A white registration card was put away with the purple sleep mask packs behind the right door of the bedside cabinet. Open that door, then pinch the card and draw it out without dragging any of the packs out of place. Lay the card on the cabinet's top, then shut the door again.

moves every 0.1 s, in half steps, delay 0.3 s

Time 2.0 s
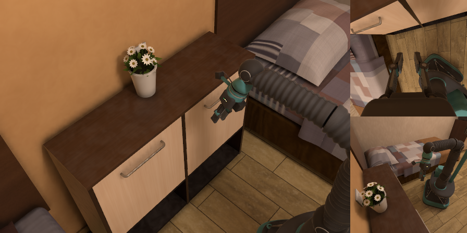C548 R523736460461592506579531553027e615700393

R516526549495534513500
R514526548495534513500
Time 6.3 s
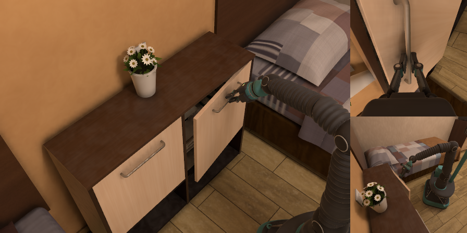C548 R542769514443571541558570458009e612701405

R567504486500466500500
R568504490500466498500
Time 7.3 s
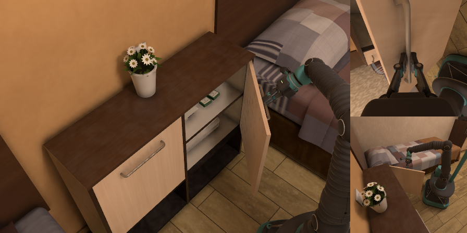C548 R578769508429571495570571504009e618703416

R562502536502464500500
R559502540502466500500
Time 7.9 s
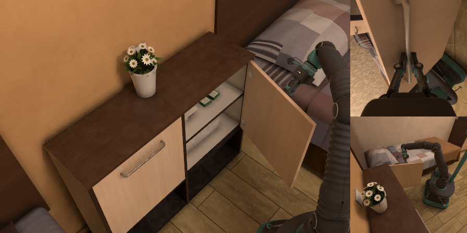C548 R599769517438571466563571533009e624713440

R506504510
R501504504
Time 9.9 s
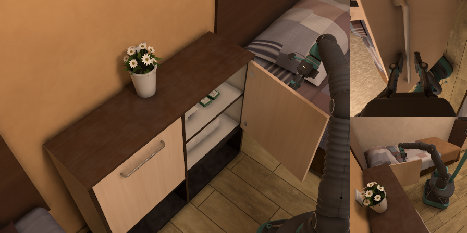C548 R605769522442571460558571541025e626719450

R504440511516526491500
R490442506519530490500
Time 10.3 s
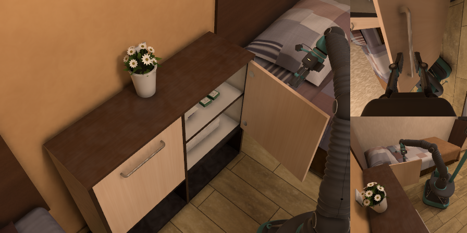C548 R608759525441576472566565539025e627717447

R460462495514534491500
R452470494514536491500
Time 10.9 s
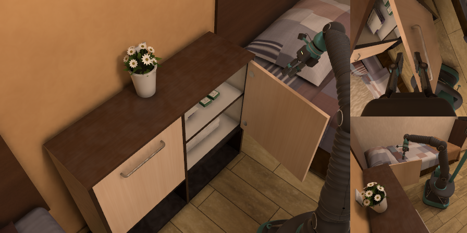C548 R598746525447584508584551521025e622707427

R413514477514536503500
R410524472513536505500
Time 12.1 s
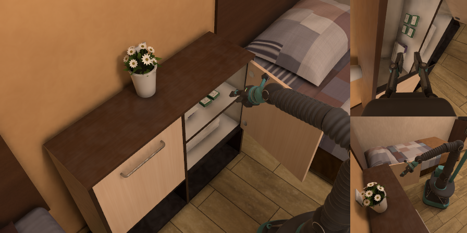C548 R544765510455564562568570478025e617700393

R446538486503502525500
R447536488503500523500
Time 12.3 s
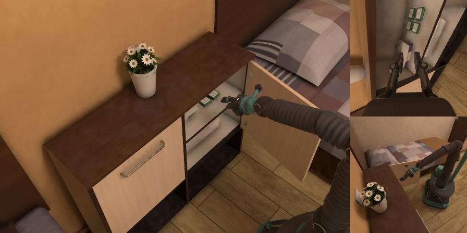C548 R535772508451556567559578478025e615700395

R437548488502498527500
R426560490501498533500
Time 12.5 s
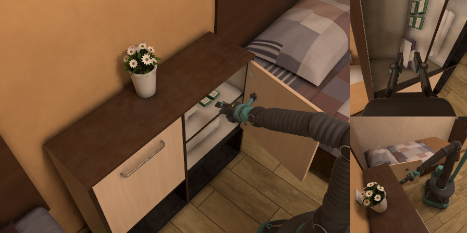C548 R529776506448550570550584478025e612701399

R426564492499496533500
R433558496498496526500
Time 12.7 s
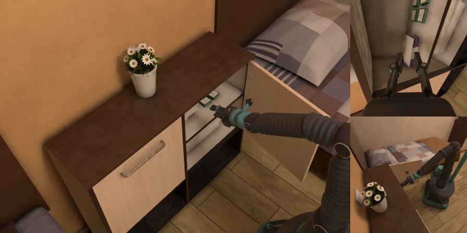C548 R523780505444544570543588479025e609701402

R451544499498496518500
R469528501500496510500
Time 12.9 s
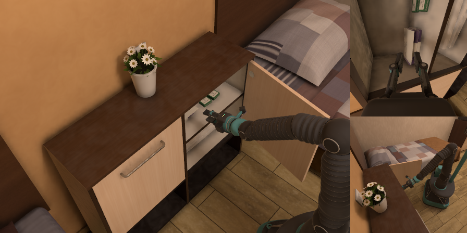C548 R515787504438537569532592479025e603703408

R485514501501498506500
hold
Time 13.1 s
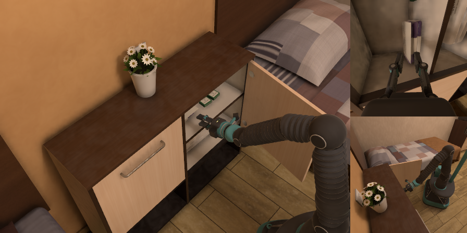C548 R509793504435532568524595478025e596705414

hold
hold
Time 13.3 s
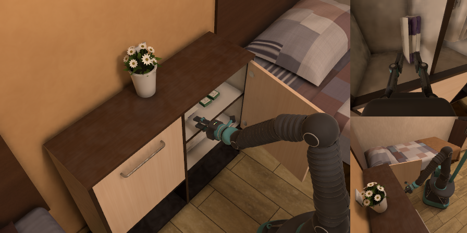C548 R506795504433530568521595479025e592707417

R499502512503500503500
R499506524508500508500
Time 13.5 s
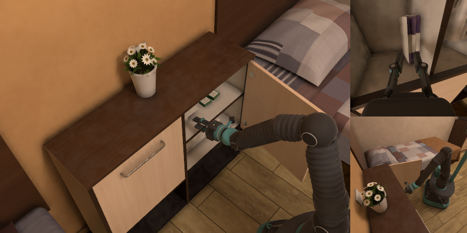C548 R506795504433529568520596479025e591707418

R499514541517500516500
R501518553522502521500
R498520557524502522500
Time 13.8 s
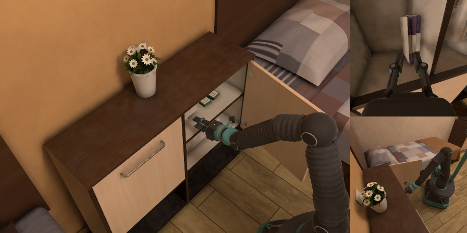C548 R506795505432528568520596480025e591708419

R495514552520502521500
R489510543513500515500
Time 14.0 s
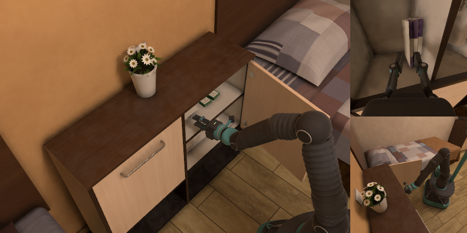C548 R506797509431521569515598485025e588710423

R484506533508500508500
R485502521
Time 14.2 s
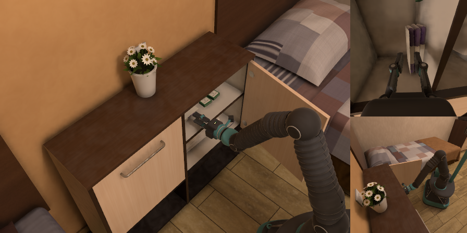C548 R505799515430510571507600493025e583715431

R489500512
R495498505
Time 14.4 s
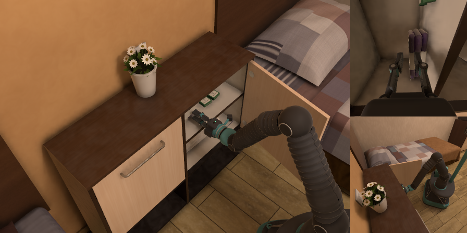C548 R504800520430502571501600498025e580719436

hold
R500500500
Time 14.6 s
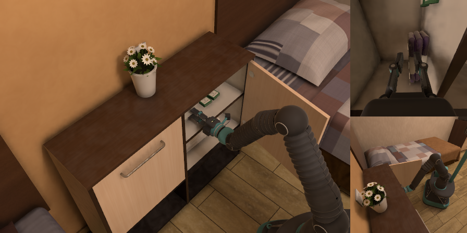C548 R503800522430500571500600500025e578721439

R500500500500500500475
hold
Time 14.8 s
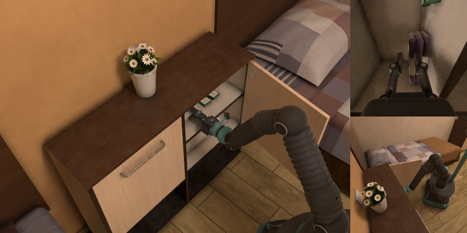C548 R502800523430500572500600500025e578721439

hold
hold
hold
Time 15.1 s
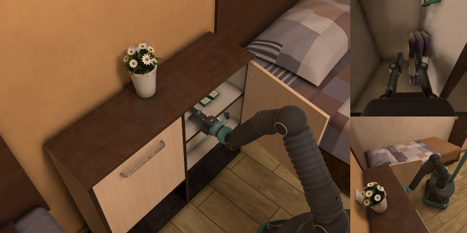C548 R502800523430500572500600500025e578721439

hold
hold
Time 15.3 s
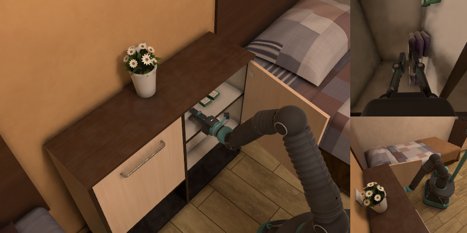C548 R502800523430500572500600500006e578721439

hold
hold
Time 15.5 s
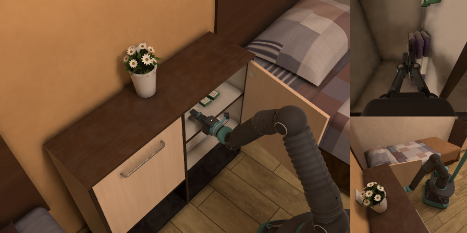C548 R502800523430500572500600500000e578721439

hold
R503498497
R508496492
R520490484
R532482474
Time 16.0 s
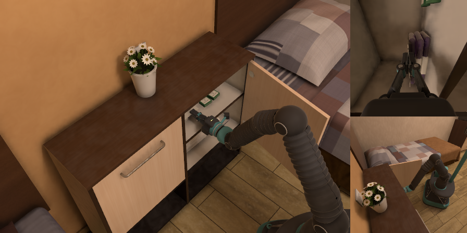C548 R502800523430500572500600500000e578721439

R545468463500502498500
R555458453498502498500
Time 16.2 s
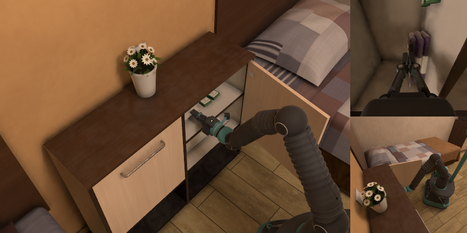C548 R503800522430500572500600500000e578721438

R563448446497500497500
R566444443497500495500
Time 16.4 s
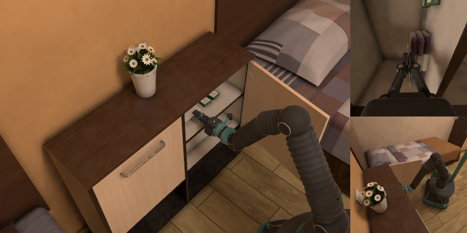C548 R506798520430500572500600500000e581718436

R562438440497500495500
R558432439497500495500
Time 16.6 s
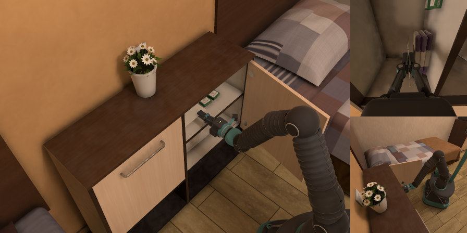C548 R512794515431501572501600500000e586713430

R556428439497498495500
R554428440497498495500
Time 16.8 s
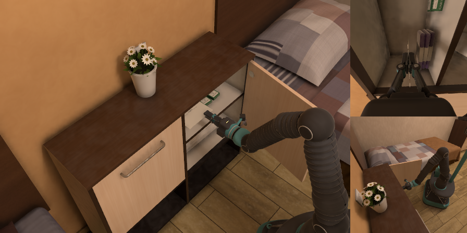C548 R519788509431503572502600498000e594708422

R549426443497500497500
R545422446495502497500
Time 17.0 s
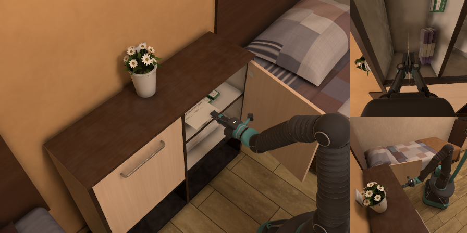C548 R525781502431504572504600497000e602703412

R537416453495502497500
R528414467494502499500
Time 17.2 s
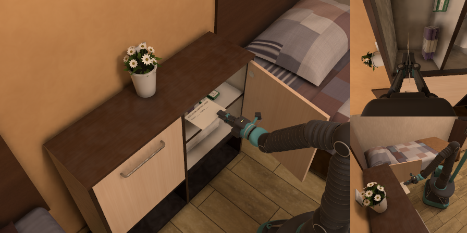C548 R531773496430506571505600496000e611701400

R510414492492504498500
R492416517491506496500
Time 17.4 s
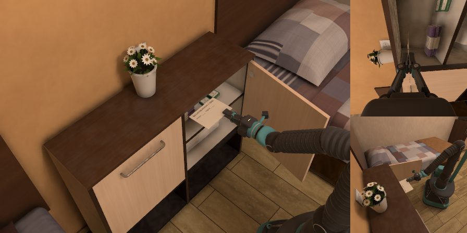C548 R536765490431508572506600495000e620700387

R471428541491506496500
R456444562491506494500
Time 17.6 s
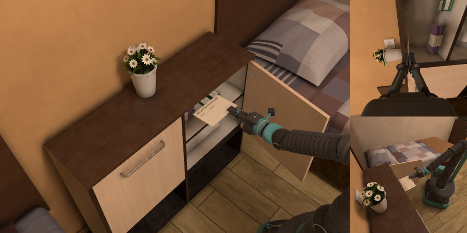C548 R539756486431510572507599493000e628701377

R446466578491506494500
R443480584492506492500
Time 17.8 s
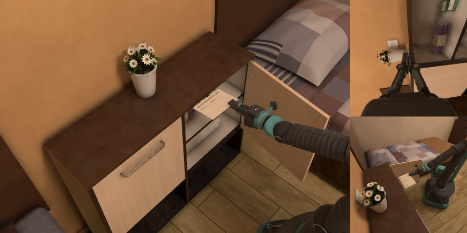C548 R538747487433513573508599489000e631702373

R441494590492506492500
R441504590493504492500
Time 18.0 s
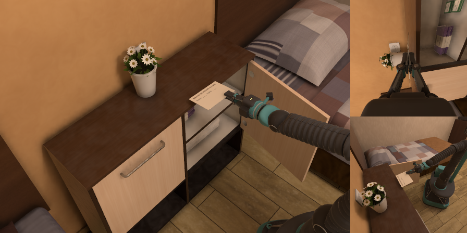C548 R534741494435518574510598485000e628701378

R447516585495504493500
R455522574495502493500
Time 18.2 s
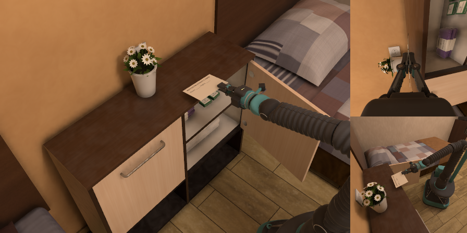C548 R528738502437522575513597482000e622700386

R467524556497502495500
R479524540
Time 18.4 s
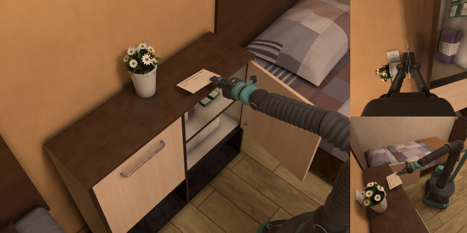C548 R521739512439527575515596478000e615700395

R489516522
R494510509500500500500
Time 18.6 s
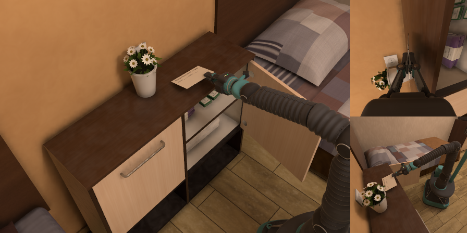C548 R516741520441530575518595476000e609701402

hold
hold
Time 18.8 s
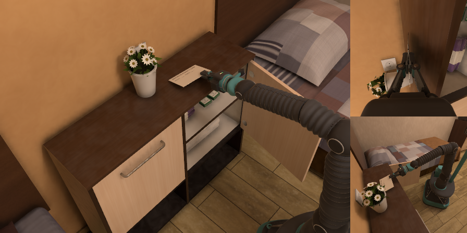C548 R514743524441531575519595476000e605702407

hold
R500500498500500500510
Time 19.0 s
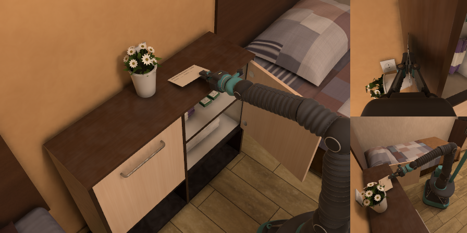C548 R513744525441531575519595476000e604702408

hold
hold
hold
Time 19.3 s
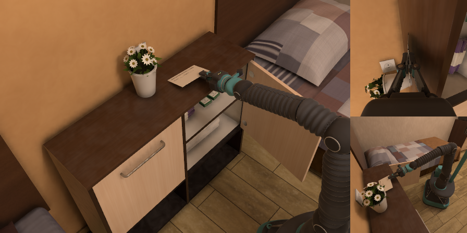C548 R513745525441531575519595476000e604702408

hold
hold
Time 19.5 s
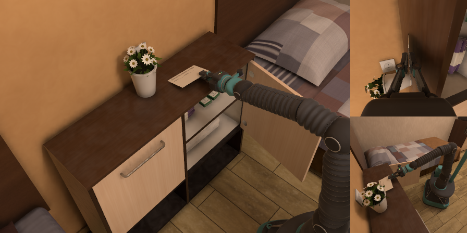C548 R513745525441531575519595475010e605702408

R500500500498500498500
R502500500495500495500
R502500498490500492500
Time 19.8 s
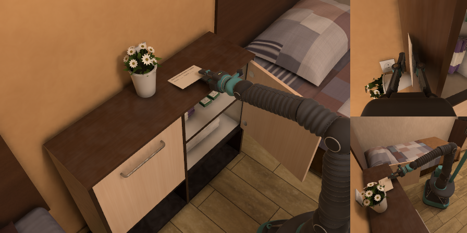C548 R513745525441531575519595475016e604702408

R503502497484500488500
R503502495477500483500
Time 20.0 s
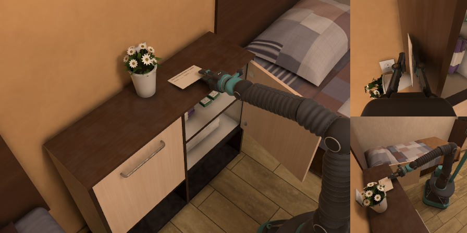C548 R513745525442532575520595475016e604702408

R506504493472500479500
R508502490472500478500
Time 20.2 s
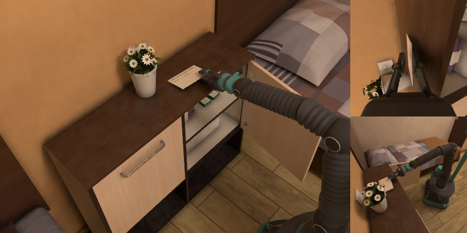C548 R513745525443537573523593471016e604702408

R509500488472500478500
R518498485476500480500
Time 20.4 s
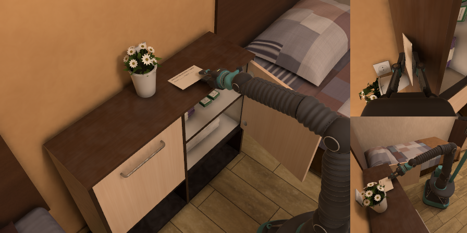C548 R514745524446547569529588462016e604703409

R531494482481498484500
R551486483488496489500
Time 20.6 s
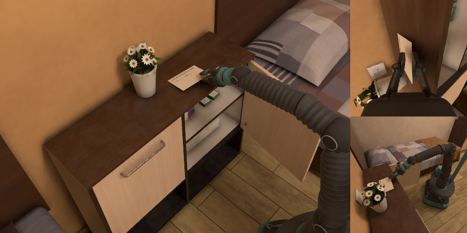C548 R515745523450558564536581454016e603703410

R573484485493494492500
R590486491497490493484
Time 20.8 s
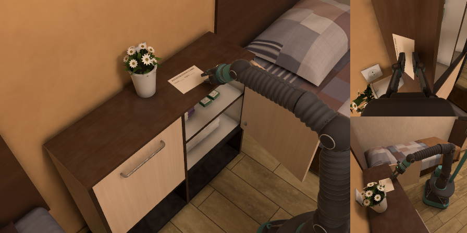C548 R517745522454567559541574447016e602703411

R599486497497486493500
R604490502497482493500
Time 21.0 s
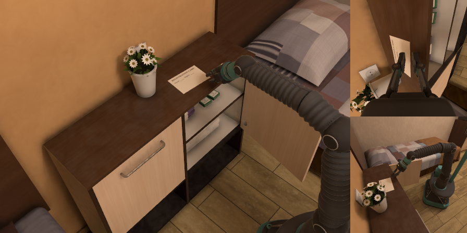C548 R523743520456570555545571446016e604703410

R605496505497480493500
R607500505497478493500
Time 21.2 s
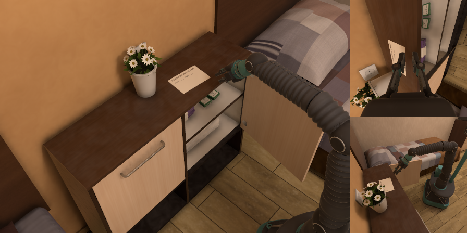C548 R533742519455572553549570447016e608702406

R607502505497476495500
R607504507497476495500
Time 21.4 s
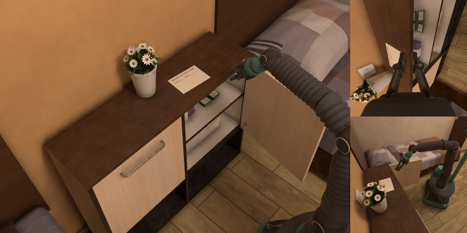C548 R544741519453573549554568450007e612701404

R607508509497476495500
R607512509497476497500
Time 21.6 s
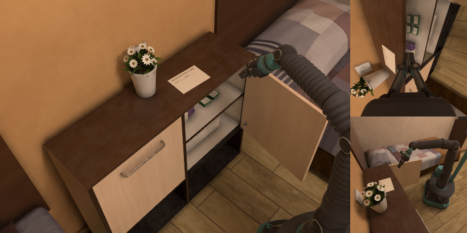C548 R556741520450575544559567454000e614701402

R609514508497476497500
R607518505497474497500
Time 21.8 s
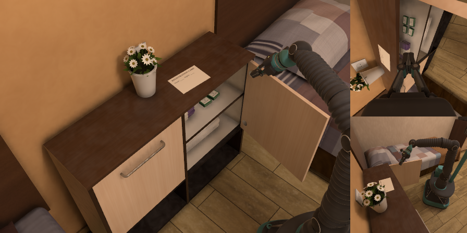C548 R567741520447575539564566459000e615701402

R606524503498472498500
R601534498498470498500
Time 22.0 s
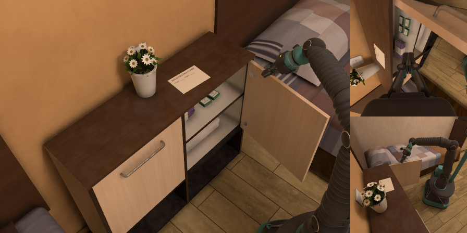C548 R578743521444576533567565465000e617701404

R592548492496468499500
R577556486496470499500
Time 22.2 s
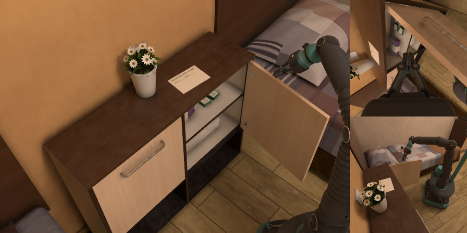C548 R590744521442576527571564471000e618702408

R556558479496472499500
R533552479498478500500
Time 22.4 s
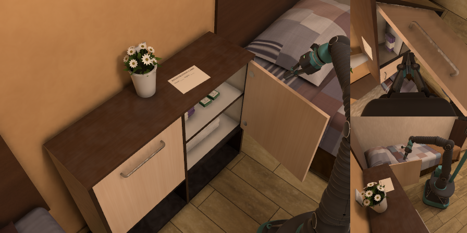C548 R600748521439577520574564479000e621702412

R516540483498486500500
R506524489498492500500
